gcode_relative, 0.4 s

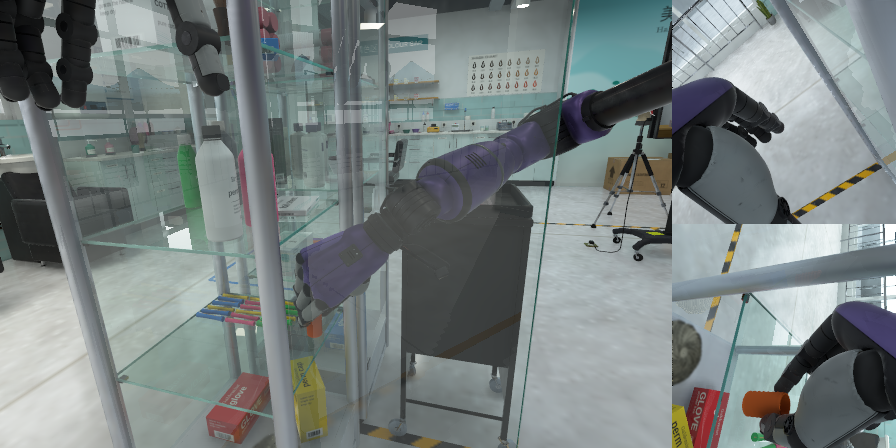R 834 -392 108, 53 -34 -77, 49 87 -4, 15, tips 26 51 218, 27 109 219, 12 76 114, -18 72 101, -38 72 91. L 872 -29 589, 0 0 -100, -100 0 0, 168, tips 26 19 216, 37 -182 218, 7 -183 219, -22 -184 213, -49 -181 180. Camera 544 288 540, 31 -91 -28, -95 -31 -4

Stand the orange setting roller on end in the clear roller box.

T1 G91 G1 X-79.3 Y-32.4 Z44.8 A-2.3 B-0.3 C2.1 S1.1
T1 M100 (middle) 0.1 1.8 -2.1
T1 M100 (ring) 0.2 1.4 -0.8
T1 M100 (little) -0.6 0.9 -0.2
T2 G91 G1 X-0.1 Y0.0 Z0.0
